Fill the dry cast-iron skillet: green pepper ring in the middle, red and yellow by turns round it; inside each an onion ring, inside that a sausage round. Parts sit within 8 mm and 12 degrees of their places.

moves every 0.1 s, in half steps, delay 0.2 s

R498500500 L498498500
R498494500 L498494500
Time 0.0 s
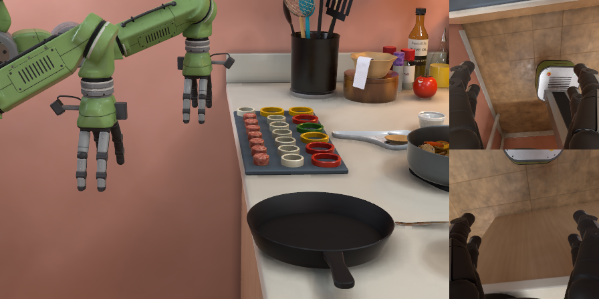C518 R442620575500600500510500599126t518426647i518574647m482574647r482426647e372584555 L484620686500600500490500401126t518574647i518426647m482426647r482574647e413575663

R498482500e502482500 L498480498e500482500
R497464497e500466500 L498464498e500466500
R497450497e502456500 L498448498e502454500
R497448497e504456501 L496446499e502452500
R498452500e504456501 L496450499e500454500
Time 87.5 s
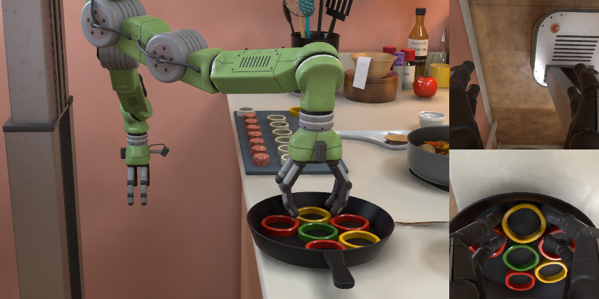C518 R540630555500600500599500512060t519462646i518537646m482537646r482462646e477569599 L439697744500600500503500400126t518574647i518426647m482426647r482574647e437582689

hold
hold
R498478502
R498458508
R498446534498498500500
R497450567500494500500
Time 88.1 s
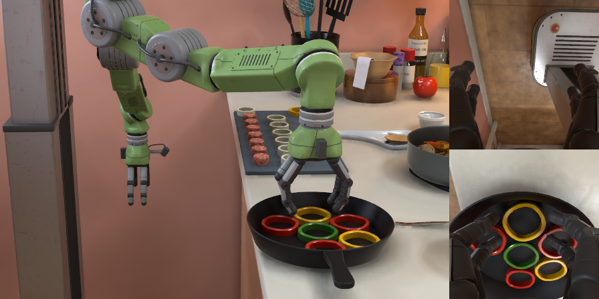C518 R540627555500600500599500512064t519460646i518540646m482540646r482460646e477568599 L439697744500600500503500400126t518574647i518426647m482426647r482574647e437582689

R499464596500488500500
R500482611500484500500
R498496616500482500500
R499500615502482500500
R501500615502482502500
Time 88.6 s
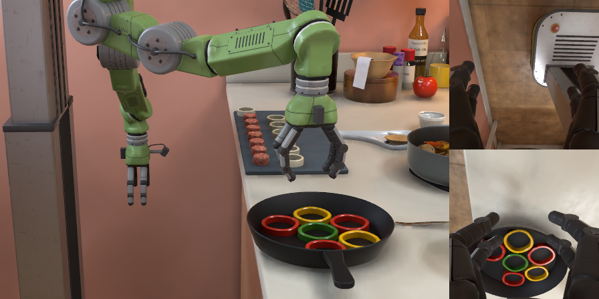C518 R540619576501600499598500521064t519460646i518540646m482540646r482460646e472566608 L439697744500600500503500400126t518574647i518426647m482426647r482574647e437582689

R500500617502482502500
R500500617502482500500
R498500616502482500500
R498500616502482500500
R498500616502482500500
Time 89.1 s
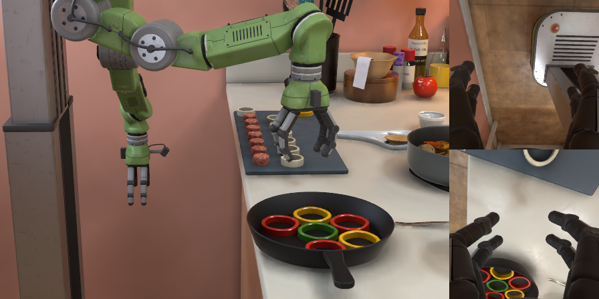C518 R541619605500600499593500536064t519460646i518540646m482540646r482460646e466567619 L439697744500600500503500400126t518574647i518426647m482426647r482574647e437582689

R499500615502482500500
R499500615502482500500
R499500615502482500500
R499500615502482498500
R499500615502482498500
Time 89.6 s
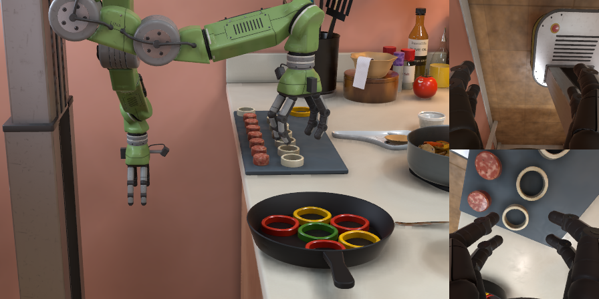C518 R541619635500600499586501550064t519460646i518540646m482540646r482460646e465566626 L439697744500600500503500400126t518574647i518426647m482426647r482574647e437582689

R501498615502482500500
R501498615502482500500
R499498615502482500500
R499500613502482500500
R499500613502482498500
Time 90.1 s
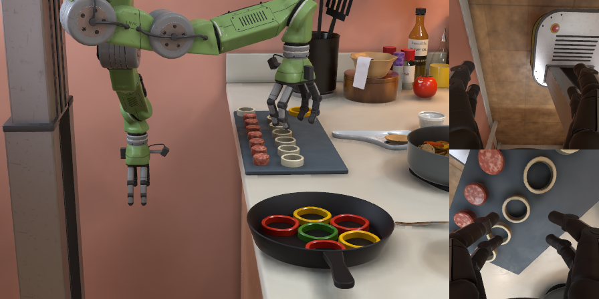C518 R541619664500600499577501564064t519460646i518540646m482540646r482460646e470564635 L439697744500600500503500400126t518574647i518426647m482426647r482574647e437582689

R499498613502482498500
R499498613500482500500
R499498613500484500500
R499498615502484498500
R499498613502482498500
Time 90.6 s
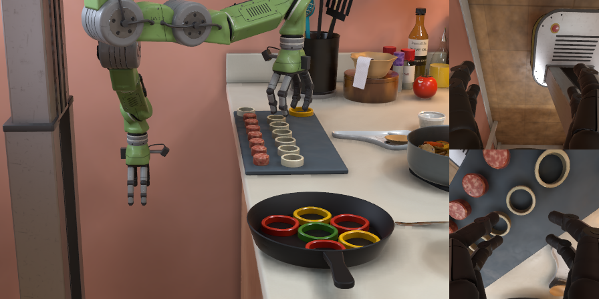C518 R542619694499600498566502575064t519460646i518540646m482540646r482460646e478560649 L439697744500600500503500400126t518574647i518426647m482426647r482574647e437582689

R499498613502482498500
R499498602502482498500
R498498592502482498500
R499498567502486498500
R500498545502490498500
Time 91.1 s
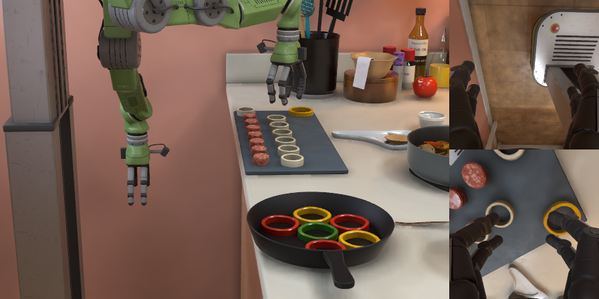C518 R542619722500600499553501585064t519460646i518540646m482540646r482460646e486552667 L439697745500600500503500400126t518574647i518426647m482426647r482574647e437582689

R499498520
hold
hold
hold
hold
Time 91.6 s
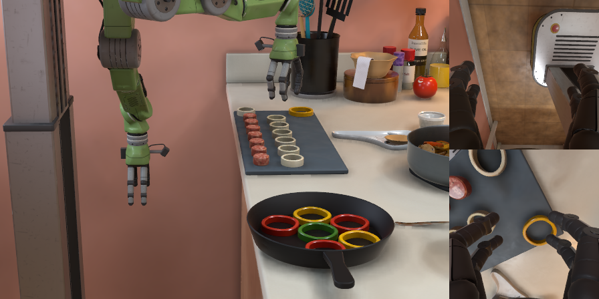C518 R542619731500600499548501588064t519460646i518540646m482540646r482460646e489547675 L439697745500600500503500400126t518574647i518426647m482426647r482574647e437582689

hold
R499500496
R499502494
hold
hold
hold
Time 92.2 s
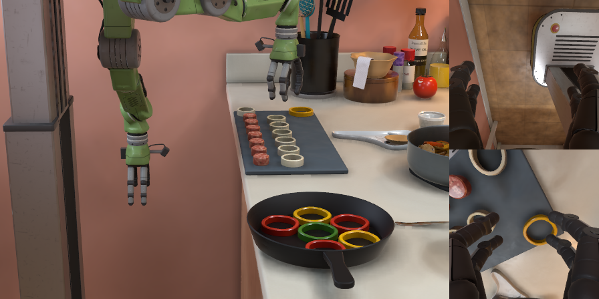C518 R542620730500600500548500588064t519460646i518540646m482540646r482460646e489548675 L439697745500600500503500400126t518574647i518426647m482426647r482574647e437582689

hold
B507501500
B519503500
B529504500
B530504500
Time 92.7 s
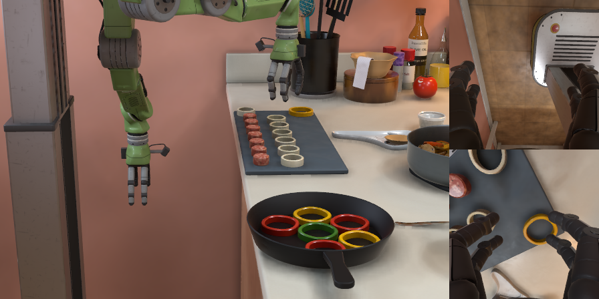C518 R543619730501600500548500588064t519460646i518540646m482540646r482460646e490548675 L440697745500600500503500400126t518574647i518426647m482426647r482574647e438582689

B523503500
R502500498
hold
R477486495500498498500
Re505512503 Le498500502
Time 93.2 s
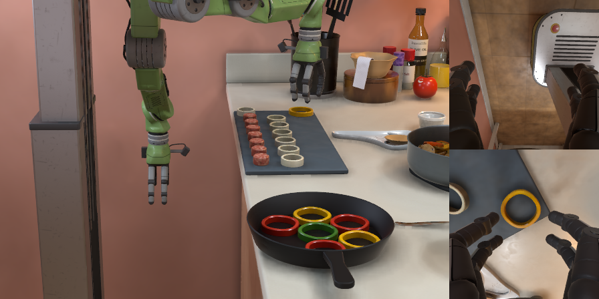C518 R557621733499600499548501588064t519460646i518540646m482540646r482460646e502548677 L453698747499600500503500400126t518574647i518426647m482426647r482574647e450582691

hold
hold
hold
hold
hold
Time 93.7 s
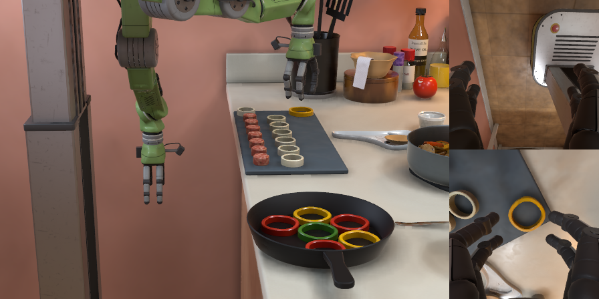C518 R554619732500600499548501588064t519460646i518540646m482540646r482460646e501549677 L450697747500600500503500400126t518574647i518426647m482426647r482574647e449582691

hold
R490492498
R490496500
R494510501
R498524500
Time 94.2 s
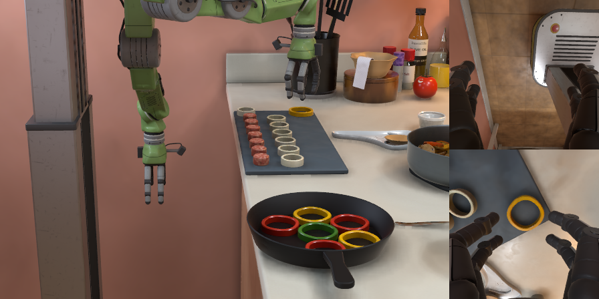C518 R554619732500600500548500588064t519460646i518540646m482540646r482460646e501549677 L451697747500600500503500400126t518574647i518426647m482426647r482574647e449582691

R498526500
R498518500
R496508499
hold
hold
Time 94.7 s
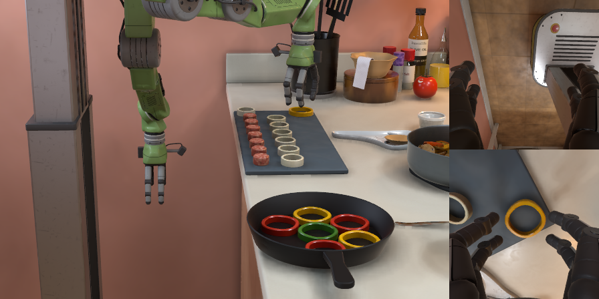C518 R553624733500600499548501588064t519460646i518540646m482540646r482460646e501551677 L451697747500600500503500400126t518574647i518426647m482426647r482574647e449582691

hold
R500510498
R502522498
R502526498
R500522500502500498500
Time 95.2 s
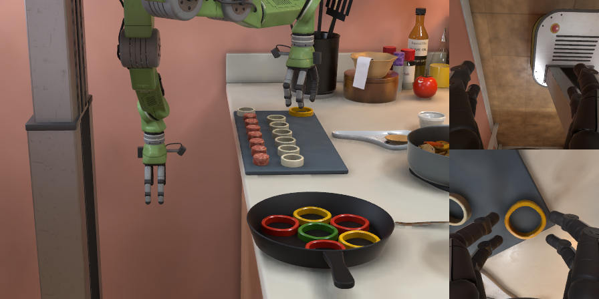C518 R553626733500600499548501588064t519460646i518540646m482540646r482460646e501551677 L451697747500600500503500400126t518574647i518426647m482426647r482574647e449582691

R498516498
R497512497
R498506498
R498504500
hold
